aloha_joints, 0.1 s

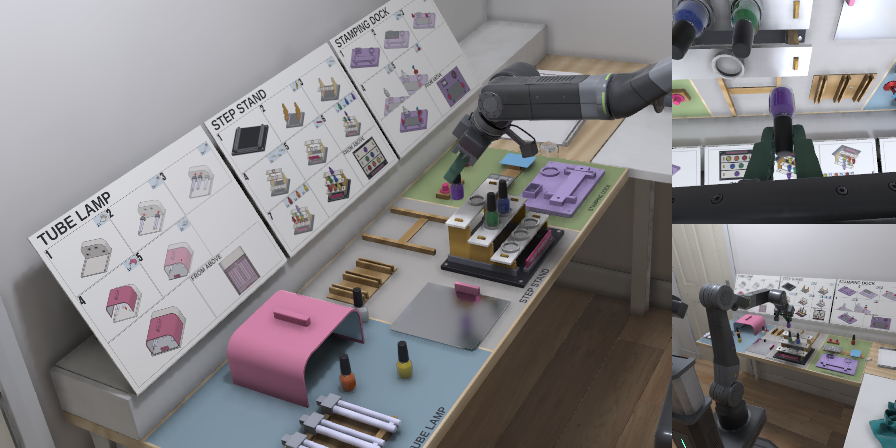R joints 8 16 83 5 47 -8, 592 -122 198, 57 -1 -82, 3 100 1, 17. Torso joints 283. Base. Camera -8 1401 1063, 43 -75 -50, -89 -43 -12
[0.131, 0.277, 1.442, 0.084, 0.824, -0.135, 0.15, 0.283, 0.000, 0.000, 0.000]

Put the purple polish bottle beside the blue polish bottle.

[0.225, 0.278, 1.428, 0.117, 0.844, -0.209, 0.00, 0.283, 0.000, 0.000, 0.000]
